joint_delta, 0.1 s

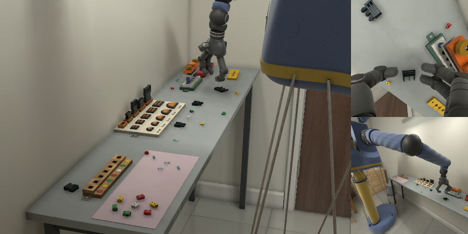R joints 19 78 -40 78 -62 -12 121, 573 -864 70, 10 -10 -99, 77 -62 14, 49, tips 0 -37 159, 15 35 161, -15 35 161. Torso joints 881. Base. Camera -73 1279 722, 33 -88 -35, -93 -36 1

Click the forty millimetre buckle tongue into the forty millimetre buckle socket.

R580447477401385457406501t500500500i500500500m500499500 B500500500
